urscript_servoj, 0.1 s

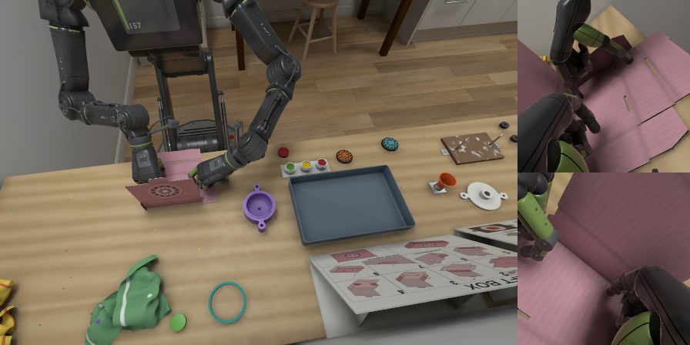R joints 31 15 -50 103 6 -86 49, 485 -41 13, 1 0 -100, 100 5 1, 70, tips 17 -12 122, 15 101 125, 6 44 74, -10 40 66, -21 39 60. L joints 45 34 -53 77 97 -63 -66, 496 105 8, 2 -21 -98, -8 97 -21, 37, tips 15 -11 111, 15 -81 113, 6 -43 74, -10 -40 66, -21 -39 60. Torso joints 371. Base. Camera 920 207 749, -51 7 -86, 14 99 0
servoj([0.5468, 0.2679, -0.8690, 1.7976, 0.1069, -1.4932, 0.8519]) # right
rq_move(70) # right
set_thumb([0.017, -0.012, 0.122]) # right
set_index([0.015, 0.101, 0.125]) # right
set_middle([0.006, 0.044, 0.074]) # right
set_ring([-0.010, 0.040, 0.066]) # right
set_little([-0.021, 0.039, 0.060]) # right
servoj([0.7863, 0.5975, -0.9213, 1.3413, 1.6953, -1.0959, -1.1475]) # left
rq_move(158) # left
set_thumb([0.015, -0.011, 0.111]) # left
set_index([0.015, -0.081, 0.113]) # left
set_middle([0.006, -0.043, 0.074]) # left
set_ring([-0.010, -0.040, 0.066]) # left
set_little([-0.021, -0.039, 0.060]) # left
set_torso([0.371])
set_base([0.000, 0.000, 0.0000])

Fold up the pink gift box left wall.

servoj([0.5372, 0.2702, -0.8768, 1.7855, 0.1024, -1.4788, 0.8535]) # right
rq_move(109) # right
set_thumb([0.019, -0.008, 0.123]) # right
set_index([0.017, 0.092, 0.128]) # right
set_middle([0.006, 0.044, 0.075]) # right
servoj([0.7854, 0.5793, -0.9255, 1.3240, 1.6921, -1.0899, -1.1533]) # left
rq_move(152) # left
set_thumb([0.014, -0.009, 0.112]) # left
set_index([0.015, -0.082, 0.113]) # left
set_base([0.000, 0.000, -0.0005])
